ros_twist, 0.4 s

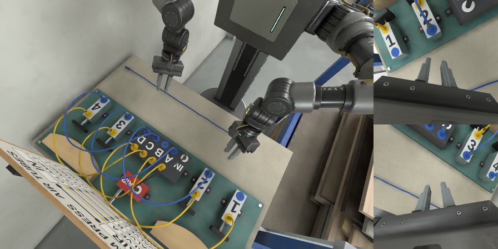R 532 -159 140, 46 3 -89, 65 -69 31, 24. L 588 212 109, 48 -2 -88, -57 -76 -30, 24. Base. Camera 865 160 768, -37 -20 -91, -59 80 7

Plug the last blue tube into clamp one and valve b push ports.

right_twist: {linear: {x: -0.057, y: -0.123, z: -0.012}, angular: {x: -0.48, y: 0.36, z: 0.34}}
right_gripper: {position: 0.024}
left_twist: {linear: {x: -0.089, y: 0.031, z: -0.006}, angular: {x: 0.41, y: 0.39, z: -0.38}}
left_gripper: {position: 0.024}
cmd_vel: {linear: {x: 0.000, y: 0.000}, angular: {z: 0.000}}
